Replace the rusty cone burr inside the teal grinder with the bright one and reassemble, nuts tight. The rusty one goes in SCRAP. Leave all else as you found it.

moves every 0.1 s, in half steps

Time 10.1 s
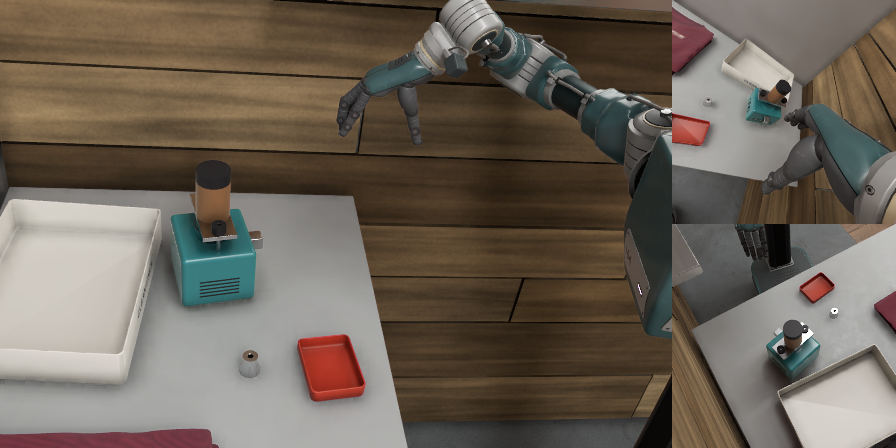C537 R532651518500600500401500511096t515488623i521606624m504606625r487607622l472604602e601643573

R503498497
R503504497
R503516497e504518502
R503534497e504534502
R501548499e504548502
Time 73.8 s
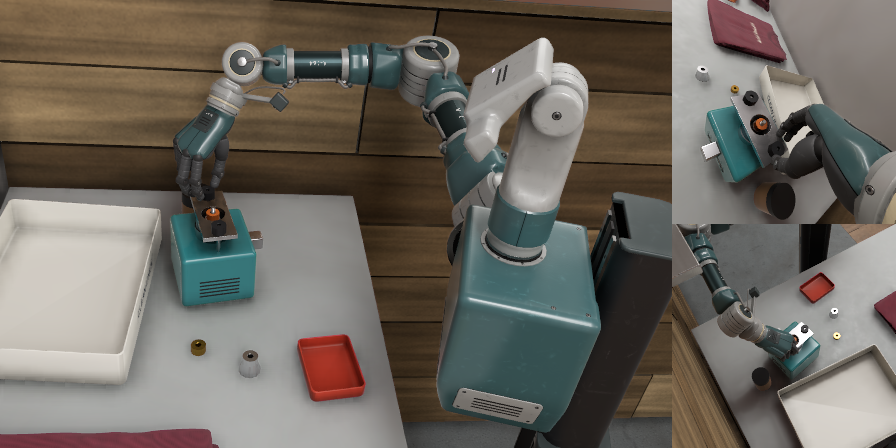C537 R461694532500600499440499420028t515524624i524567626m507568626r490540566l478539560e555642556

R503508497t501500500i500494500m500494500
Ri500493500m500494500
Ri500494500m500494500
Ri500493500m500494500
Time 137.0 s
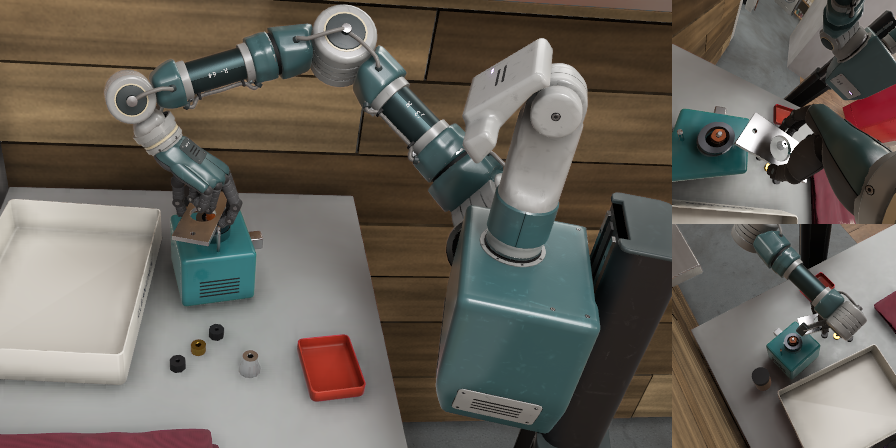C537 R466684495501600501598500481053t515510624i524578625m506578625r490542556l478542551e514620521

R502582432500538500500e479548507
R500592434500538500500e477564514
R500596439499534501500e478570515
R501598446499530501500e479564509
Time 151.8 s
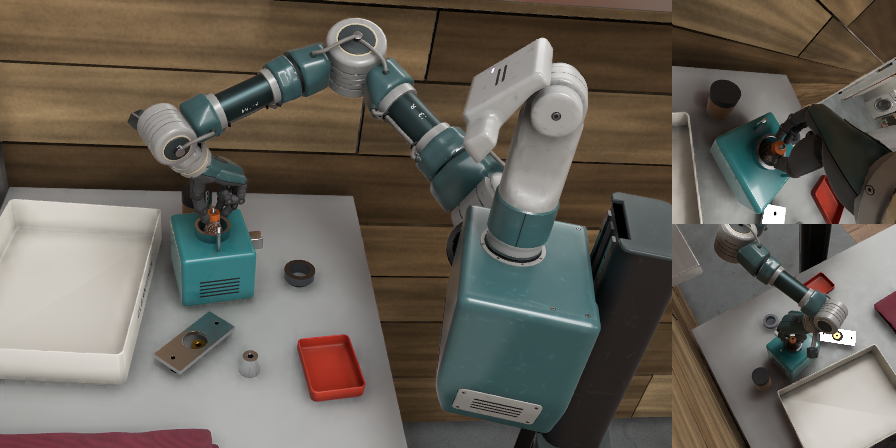C537 R467698521500600501569499573023t515526624i524564625m506564625r490540567l479539559e521629534

Ri500496500m500496500
Ri500496500m500496500
Ri500496500m500496500
Ri499500500m500496500
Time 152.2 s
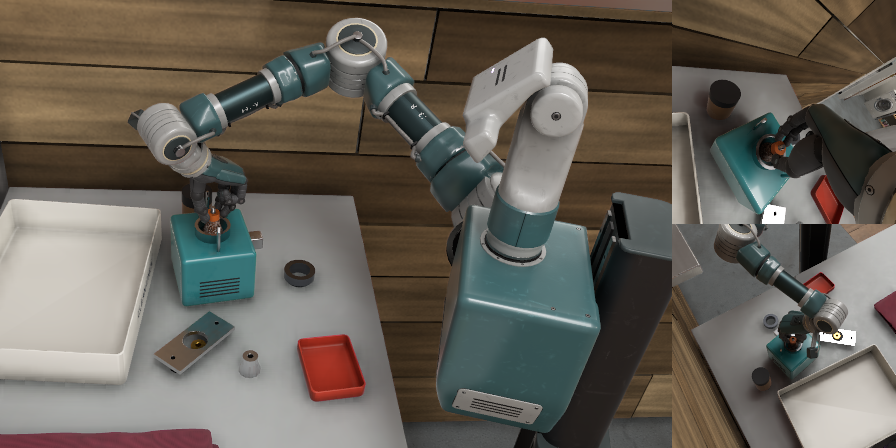C537 R467698521500600501569499573018t515526624i524559625m506558625r490540567l479539559e521629534

Ri500501500m500496500
Rm500498500
Rt501509498i500496499m500498499r500500499
Rt501516496i499492498m500495497r500500497l500500498
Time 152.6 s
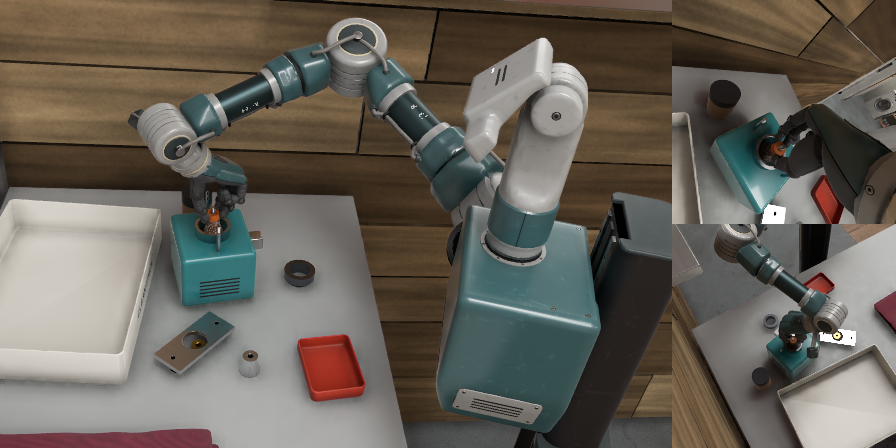C537 R467698521500600501569499573017t515526624i524559625m506556626r490540566l479539559e521629534

R502498496t501520495i498490497m500493496
R502492496t501514497i498493498m500494497r500500497l501500497
R503482497r500500497
R501472499r500500497l501500498
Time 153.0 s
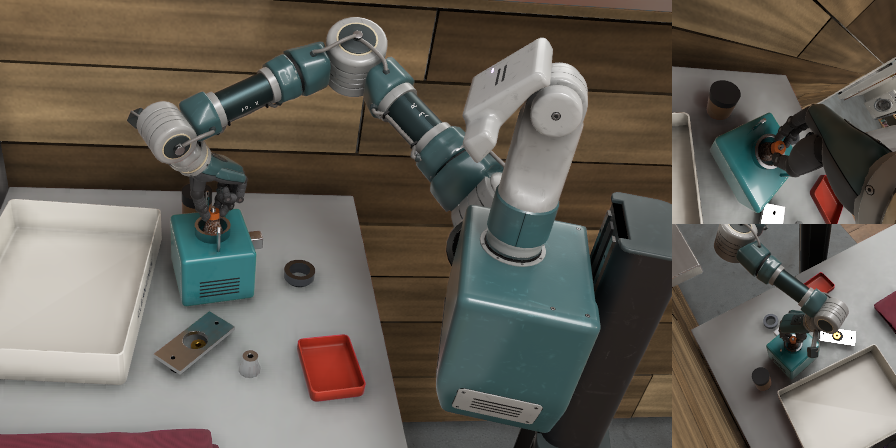C537 R467696520500600501569499573015t515528624i524559626m506557625r490540563l479539556e521629534

R503466497r500500497l500500498
R506462494
R514460489t500513496r500501497l500500498e511478497
R526468481
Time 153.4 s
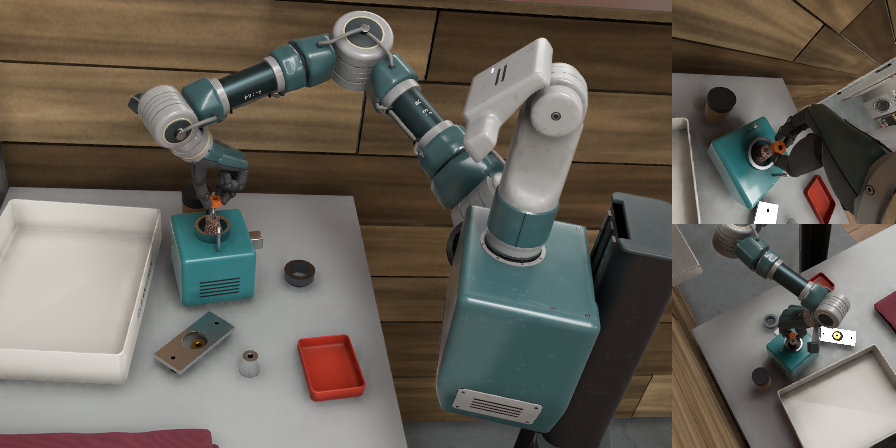C537 R468689520500600500569499573015t515528624i524559626m506557625r490540560l479539554e523625534

R540478470r500501497l500501498
R556494460
R568510452
R576530447500498500500t501514496i499492497m499493496r500501499l500501499
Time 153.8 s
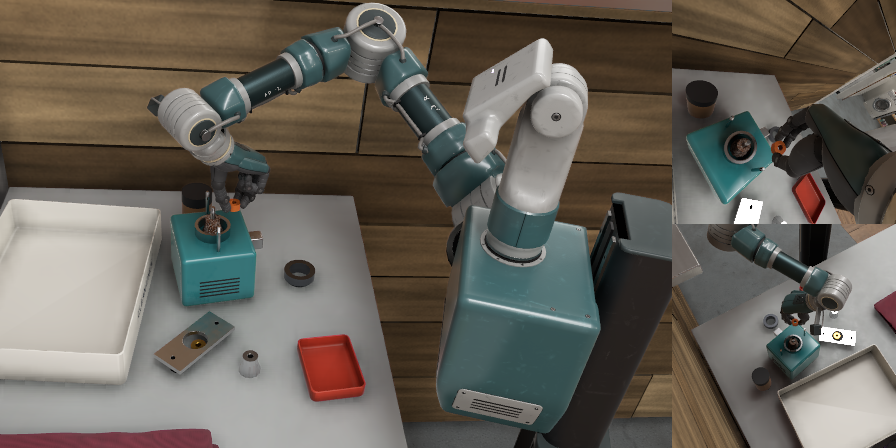C537 R478688513500600501569500573015t515528624i524559626m506557625r490541557l479540552e527623536

R579546444t501516496i499491497m499492496
R576562447t501518495r499501499l500501499e503512509
R572572451t501519494i498490496m500492496r499501499
R560578459
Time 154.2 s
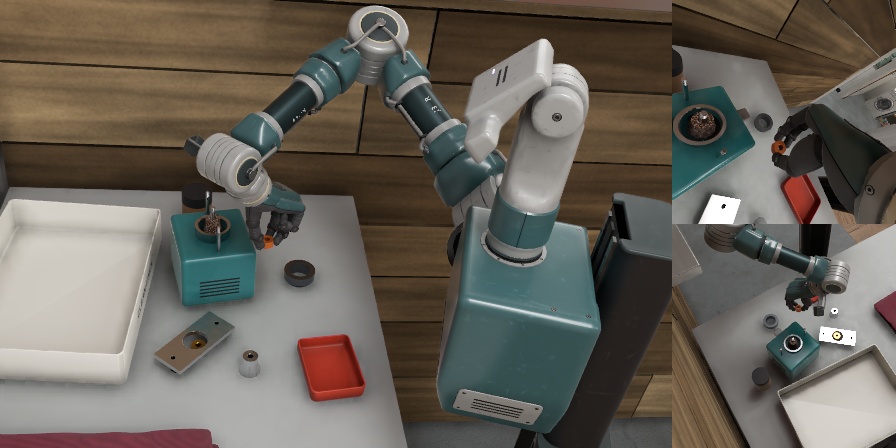C537 R492700503499600501568500573014t515528624i524558625m506556625r490542556l478542551e528625538

R549582467499498499500
R535582475
R523580484
R513576490
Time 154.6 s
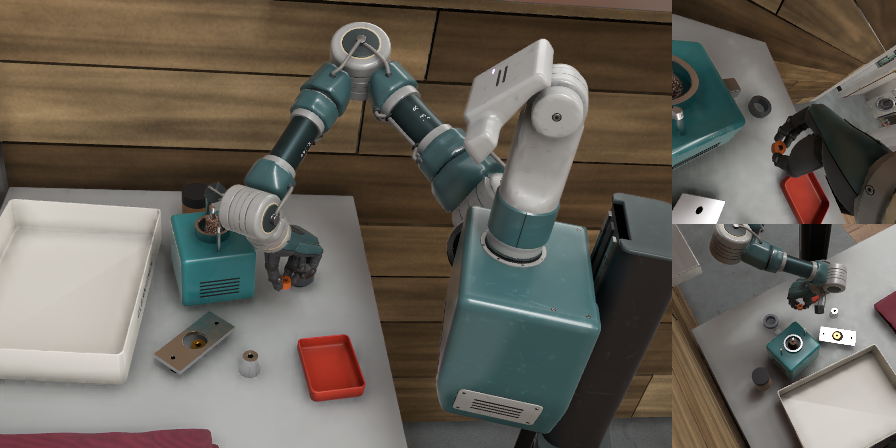C537 R500716498500600501567500574014t515528624i524558625m506556625r490542556l478542551e523633537

R507572496t501516495i498492497m500493496r500501500e476534492
R503562497t501514496i498493497m500494497
R502550496
R503538497t501513497i498493498
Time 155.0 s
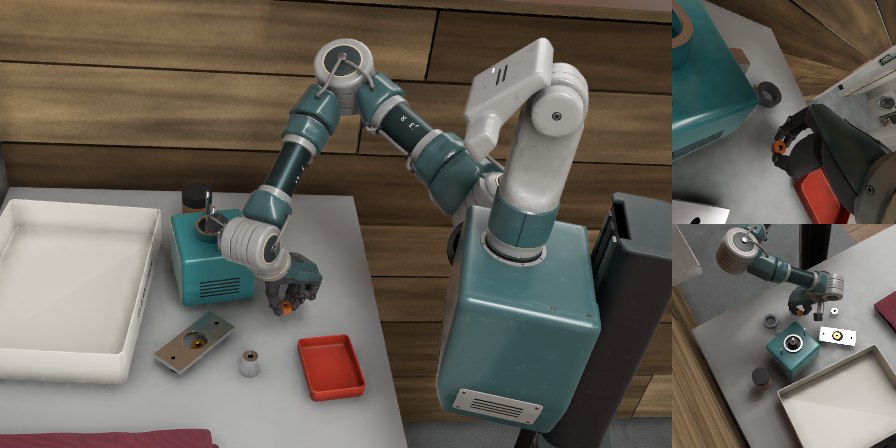C537 R500728498500600501567499574014t515528624i524558625m506557625r490543556l478542551e518639536

R503526497
R501514499
R500506497
R500502497t500507499i499497499m500497499
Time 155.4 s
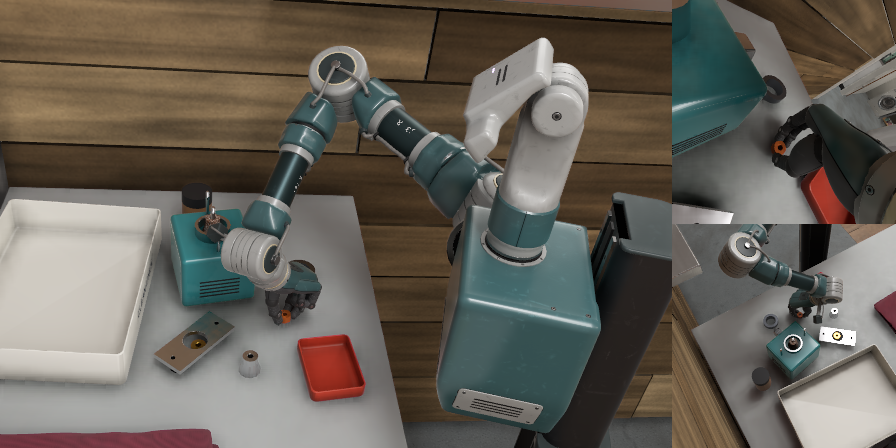C537 R500733498500600501567500574015t515528624i524558625m506557625r490543556l478542551e517642535

R501502499t500500499i500500499m500499500
Rt500499500i500501500m500501500
R501500499t500499500i500502500m500502500
Rt500499500i500502500m500503500
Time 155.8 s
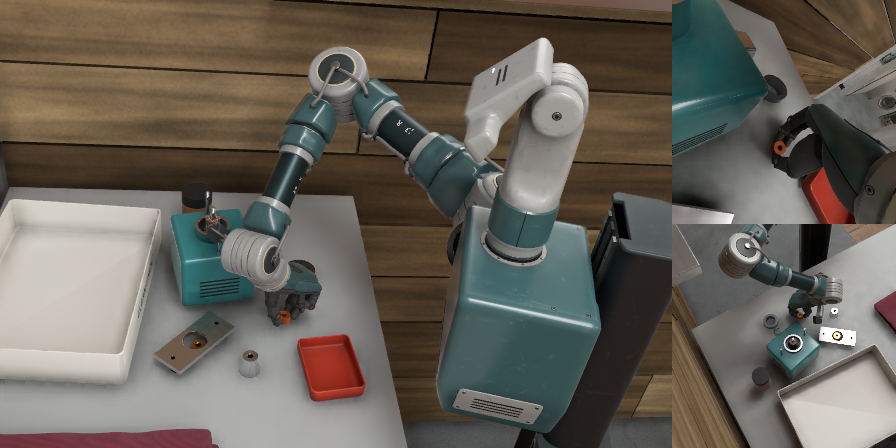C537 R500734498500600501567500574018t515525624i524560625m506558625r490543556l478542551e517642535

Rt500498500i500503500m500503500
Rt500494500i500510500m500511500r500498503l500499503
Rt500496500r500497504
Rt501499500r500498507l501498506
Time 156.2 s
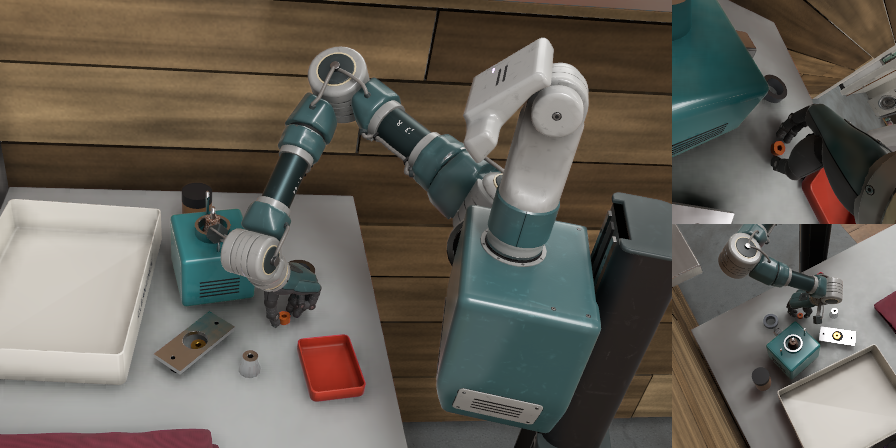C537 R500734498500600500567500574029t514522624i524566625m506565625r490542558l478541552e517642535

Rt501502500
Rr500500504l500500503
Rt500501500l500500502
R501494499r500500502
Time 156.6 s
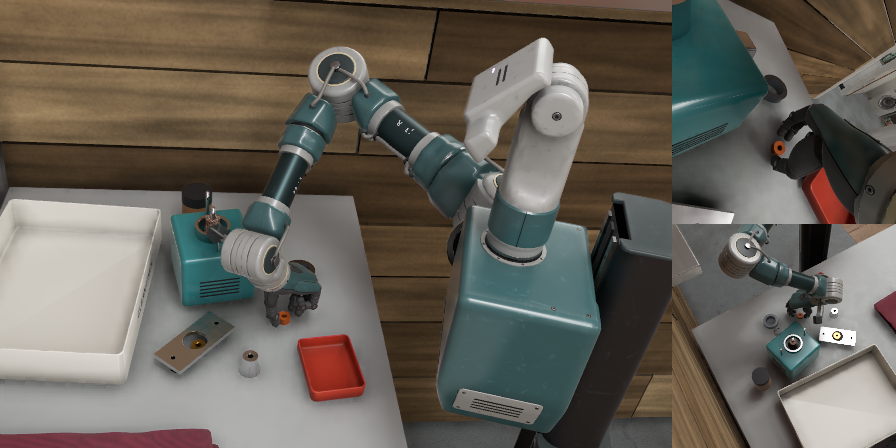C537 R500734498500600501567500574032t515523624i524570625m506570625r490540564l478540558e517642535

R501484499r500500502
R501462499l501500501
R500438497
R499416499500502500500
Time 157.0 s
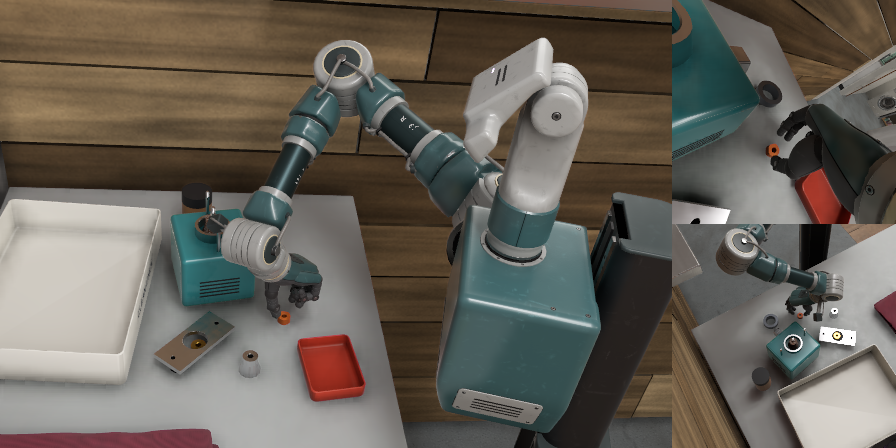C537 R500727498500600500567500574032t515523624i524570625m506570625r490540566l479539559e519638536

R496402501500504500500e534450509
R484396510501514499500e535448508
R468394519501526499500e532454505
R445396533501546499500e527466505
